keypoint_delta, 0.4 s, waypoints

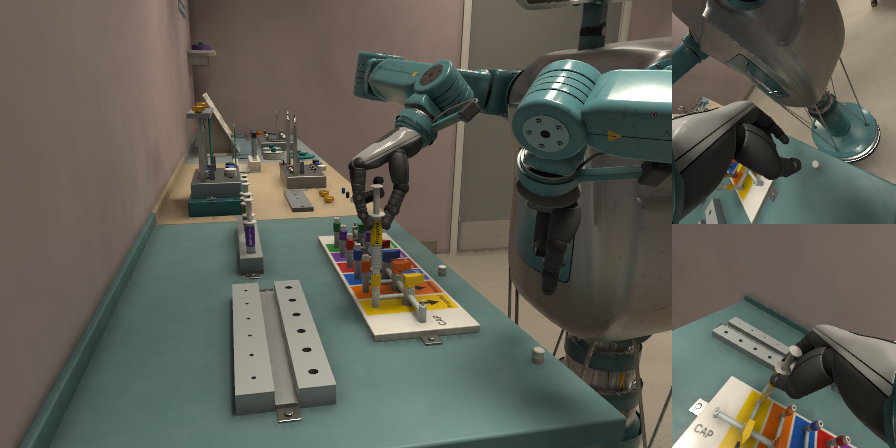R 59 193 725, -1 95 -30, -98 -7 -19, 0, tips 17 37 123, 16 60 125, 6 45 62. L 249 223 588, 0 100 0, -32 0 -95, 16, tips 15 -25 125, 16 -69 125, 6 -43 74. Base. Camera 335, 0 26 96, 100 0 0

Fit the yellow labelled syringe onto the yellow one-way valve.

R500508500497500503506501504t502522490i504477489m500500500 L498500499499501497502501505t500500500i500501499m500500500 B500499500
